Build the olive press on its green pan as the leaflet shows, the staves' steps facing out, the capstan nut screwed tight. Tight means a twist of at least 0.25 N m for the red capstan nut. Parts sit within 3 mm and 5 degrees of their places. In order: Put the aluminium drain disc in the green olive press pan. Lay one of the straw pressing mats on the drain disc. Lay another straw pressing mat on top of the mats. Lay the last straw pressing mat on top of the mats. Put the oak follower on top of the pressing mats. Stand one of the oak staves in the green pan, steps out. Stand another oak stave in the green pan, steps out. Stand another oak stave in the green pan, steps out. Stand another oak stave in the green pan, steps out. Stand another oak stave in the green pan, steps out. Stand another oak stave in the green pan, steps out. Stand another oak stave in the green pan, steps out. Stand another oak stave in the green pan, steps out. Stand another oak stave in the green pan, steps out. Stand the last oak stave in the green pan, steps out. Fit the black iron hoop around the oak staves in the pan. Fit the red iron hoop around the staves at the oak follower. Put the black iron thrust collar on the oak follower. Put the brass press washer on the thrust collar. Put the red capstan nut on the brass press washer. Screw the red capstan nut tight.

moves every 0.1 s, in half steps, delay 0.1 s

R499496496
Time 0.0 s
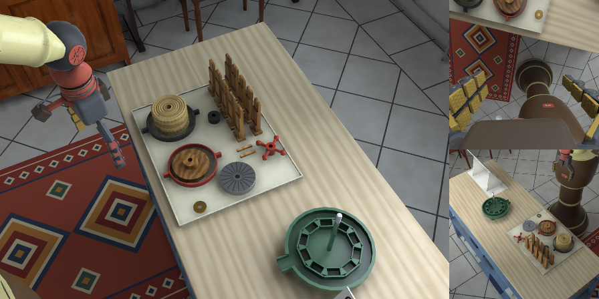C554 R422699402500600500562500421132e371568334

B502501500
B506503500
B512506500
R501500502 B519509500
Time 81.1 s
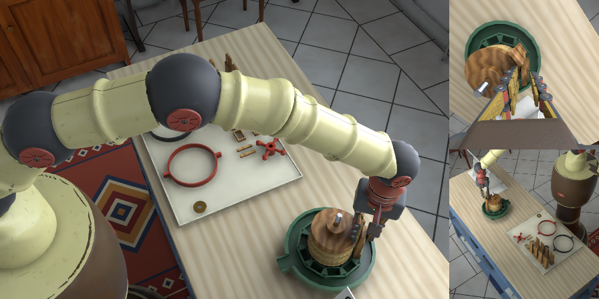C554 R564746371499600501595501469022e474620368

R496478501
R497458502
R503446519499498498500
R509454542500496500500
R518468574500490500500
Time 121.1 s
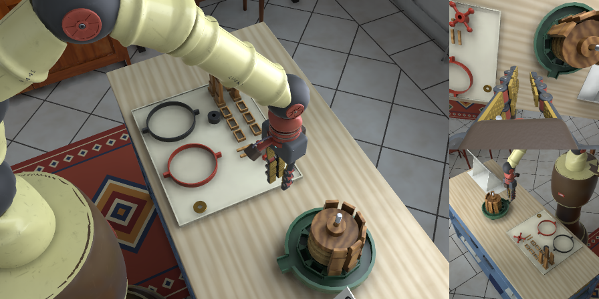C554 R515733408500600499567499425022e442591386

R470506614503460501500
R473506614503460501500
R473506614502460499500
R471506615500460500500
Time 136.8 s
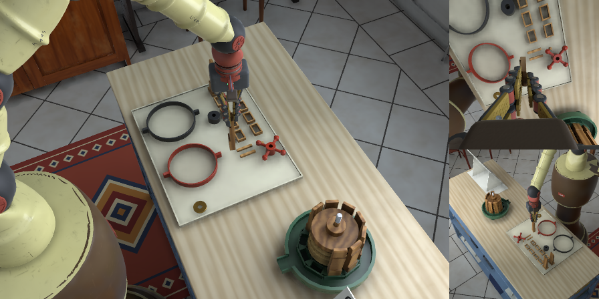C554 R492740446500600500600500508008e435594406

R543490395497518499500
R548490396497518499500
R552490398497516499500
R558490399497516499500
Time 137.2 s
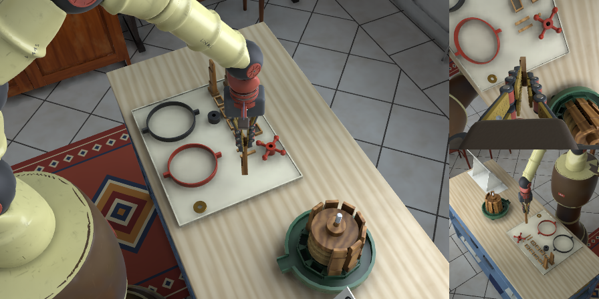C554 R501739427500600500600500496008e439592394

R562490401499518498500
R564490405499518498500
R568490407499518498500
R569490408497518499500
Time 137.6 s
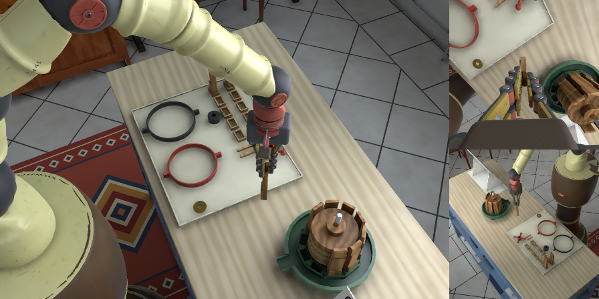C554 R514737407500600500599500484008e445593384

R567492410497518499500
R558494418499514498500
R550498431499512498500
R538502446499508498500
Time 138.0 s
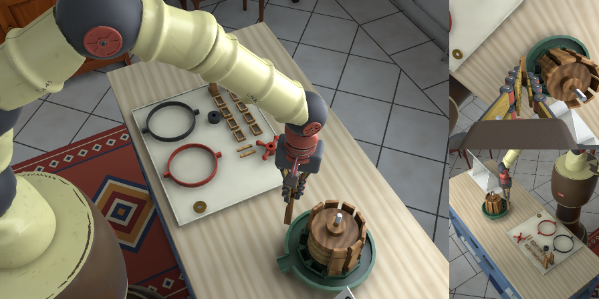C554 R528736389499600500596501473008e452596376

R528508462
R516514477499502498500
R507518488
R499512496
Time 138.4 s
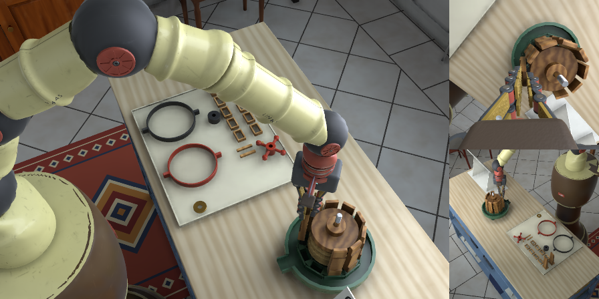C554 R533739381499600500595500470008e456600373

hold
hold
hold
R498502501
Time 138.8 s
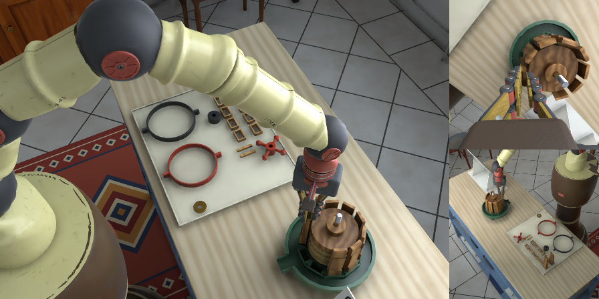C554 R533740381500600499595500470008e456600373

R500510500
R500516500
R497518499500500500514
R497518499
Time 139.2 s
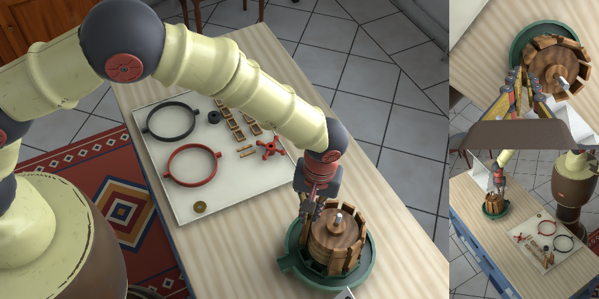C554 R534744381500600499595500470008e457602373

R497516499500500500500
R496510501
hold
hold
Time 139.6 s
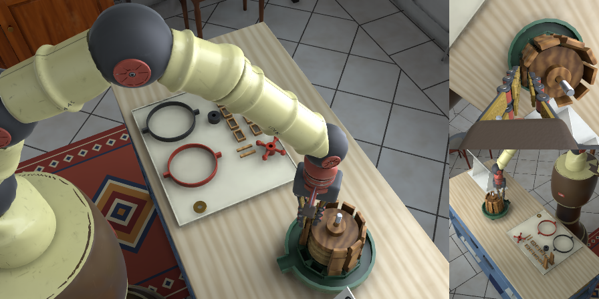C554 R534746381499600499595501470022e459604373

R498496501
hold
hold
hold
R497480499
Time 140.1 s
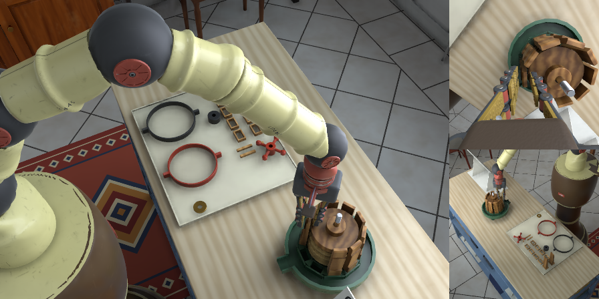C554 R534746381499600499595500470022e459604373

R496460505
R487452528500498500500
R476458557500496500500
R468472586500490500500
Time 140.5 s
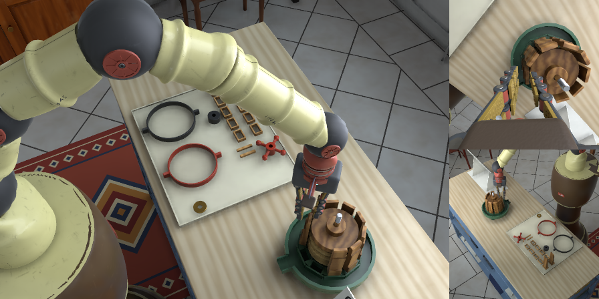C554 R531738388500600499596500472022e454599376

R466482604500486500500
R463494614500484500500
R461496615500484500500
R460500613501482502500
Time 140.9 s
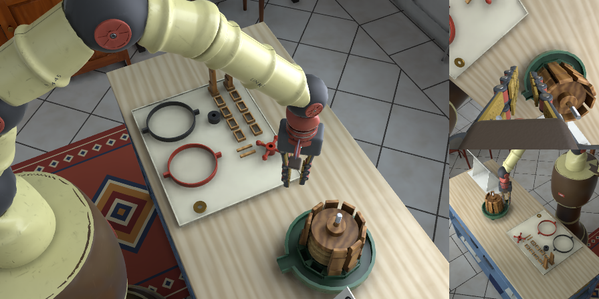C554 R524737412500600499599500483022e450597387

R460500613501482502500
R460502613503484501500
R461502615502484499500
R460502613502482499500
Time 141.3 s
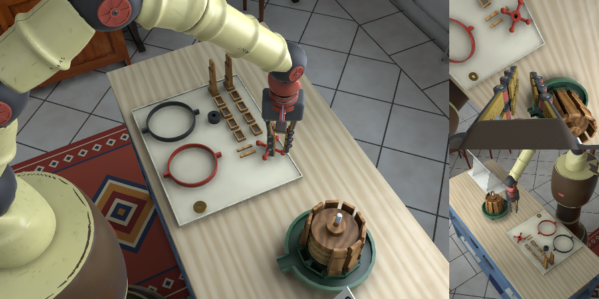C554 R518737432500600499600500494022e446599399

R460502613500482500500
R461500615503484501500
R461502615503484501500
R463500614503484501500
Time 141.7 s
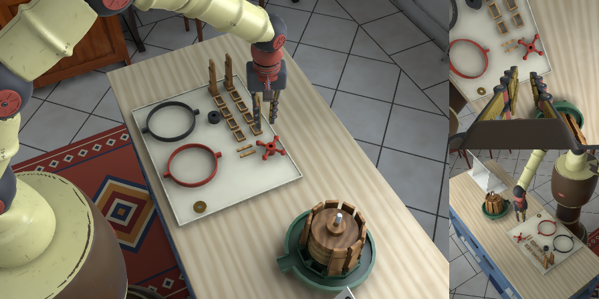C554 R509738459500600499600500508022e443602411

R460502613502482499500
R460502613502482499500
R460502613503482501500
R463502614503484501500
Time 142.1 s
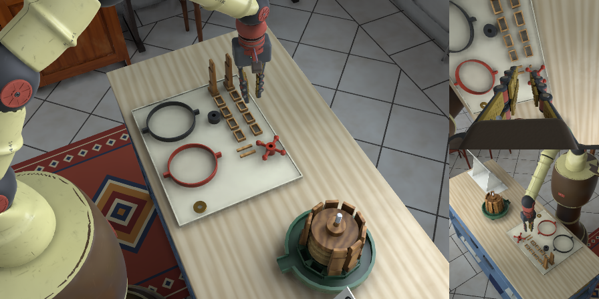C554 R502739480500600499598500519022e440608423

R462502612500484500500
R460502613502484499500
R461502615503482501500
R460504613503482501500
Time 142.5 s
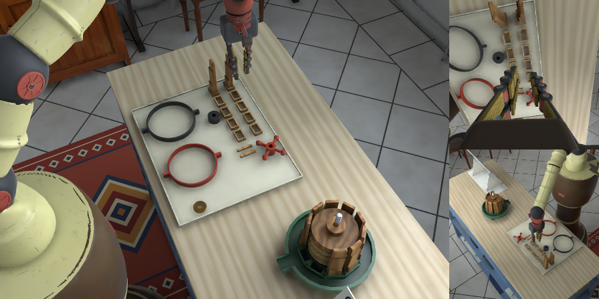C554 R495739503500600499595500530022e436617436

R462506609502484499500
R466510600502488499500
R470516585502492499500
R481522554503496501500
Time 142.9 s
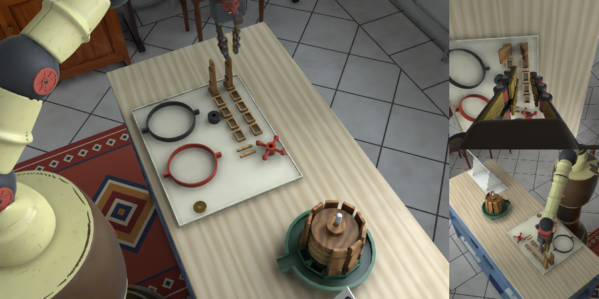C554 R488742526501600499592500539022e434629447

R491524526503498501500
R496514505
R497504502
hold
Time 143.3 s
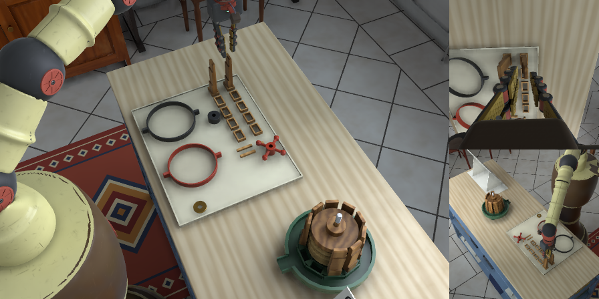C554 R487745527500600500592500540022e434633449

hold
R498510501
R500522500
R500534500
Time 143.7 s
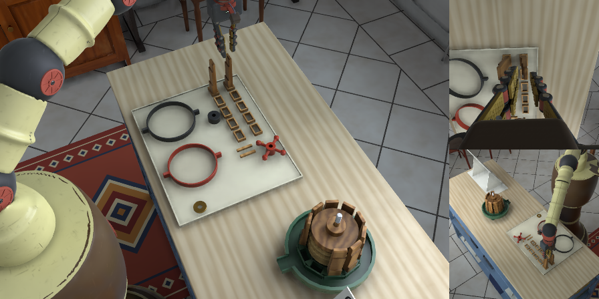C554 R487747528500600500592500540022e434634450

R499536503500502500478
R497532499
R497520499
hold
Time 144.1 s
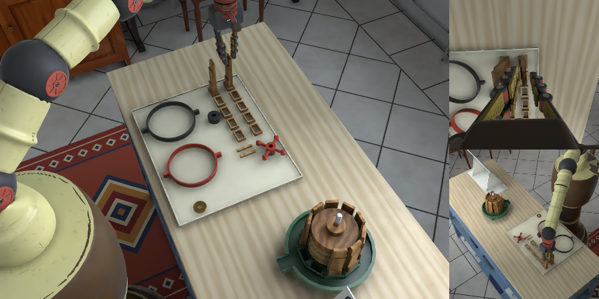C554 R488754528500600500592500539020e435638451

hold
hold
hold
hold
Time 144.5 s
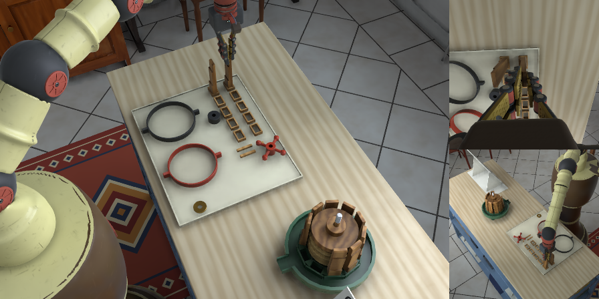C554 R488754528500600500592500539008e435639451

hold
R497484499
R497468495
R500456471
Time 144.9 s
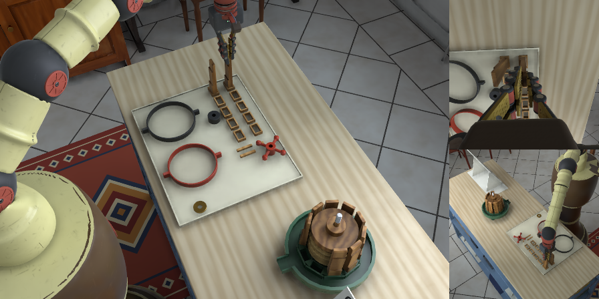C554 R488751527500600500592500539008e434636450

R502456438
R506462405
R508470379
R509482366497502499500
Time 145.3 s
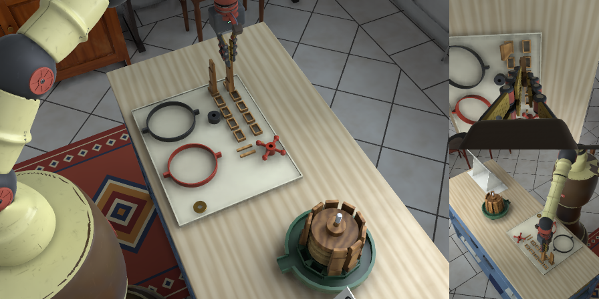C554 R490743506500600501592499539008e434619439

R510486364
R510490364496502501500
R510490364498502501500
R510492364498502501500
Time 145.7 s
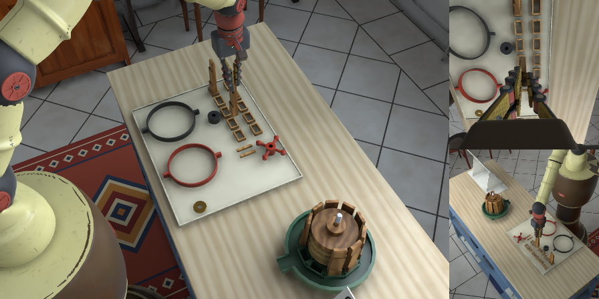C554 R492742477500600501593499537008e435606424

R509492362
R509492362496502501500
R510490364497504499500
R512490362
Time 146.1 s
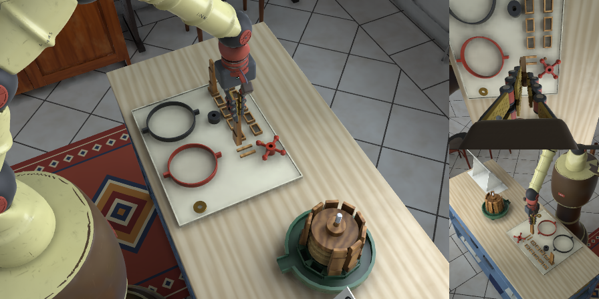C554 R494740452500600501593499536008e435596408

R512490362
R510490364496502501500
R510490364
R510492364498502501500
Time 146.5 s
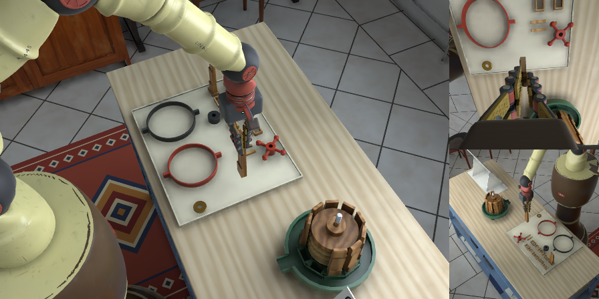C554 R497739424500600500594500535008e435590394

R514490363498502501500
R514490363497502499500
R517490364497502499500
R524490364497502499500
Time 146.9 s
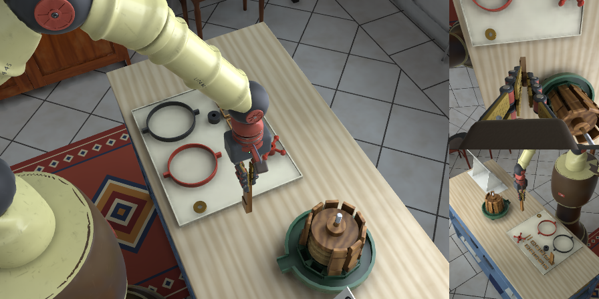C554 R500737392500600501594500533008e435587379

R534490367
R547490380497502499500
R560492400
R574494438496502501500
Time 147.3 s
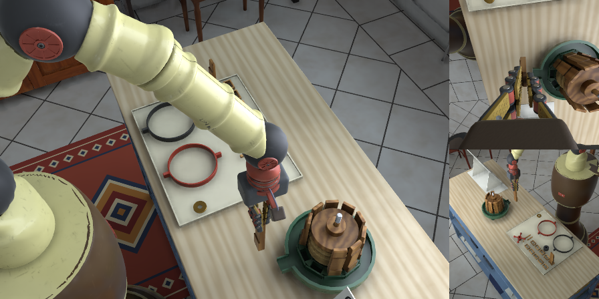C554 R510736368499600501595500532008e439588367

R584496478
R588500509497502499500
R582504522
R567506521
